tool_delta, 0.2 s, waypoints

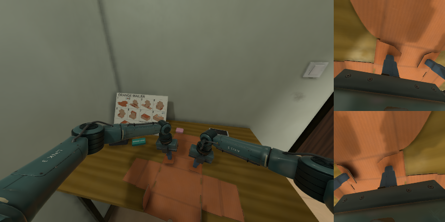R 155 552 387, -16 99 4, 94 17 -29, 0. L 16 542 430, 16 99 -5, 94 -17 -28, 0. Base. Head 11 29. Camera 572, 0 49 87, 100 0 0

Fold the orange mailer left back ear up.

R499502508500500500500 L501502515500500500500 B500500500
